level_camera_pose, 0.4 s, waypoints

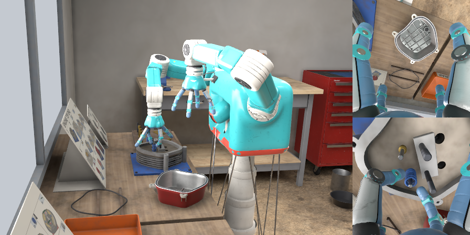R -79 542 1559, 1 100 -1, 65 -2 -76, 29, tips 0 -21 123, 95 0 109, 0 21 123, -93 0 111. L 71 329 1321, 1 100 0, 96 -1 -26, 126, tips 0 73 123, 73 0 123, 0 -73 123, -73 0 123. Base. Camera 1469, 1 26 96, 100 -3 0
R480636640501600499565498424029t500500500i500500500m500500500r500500500 L518582580501600500596499474126t500500500i500500500m500500500r500500500 B500500500

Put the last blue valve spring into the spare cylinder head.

R479625648501600499550499413029t500501500i501500499r498500498 L518582580501600499597499475126
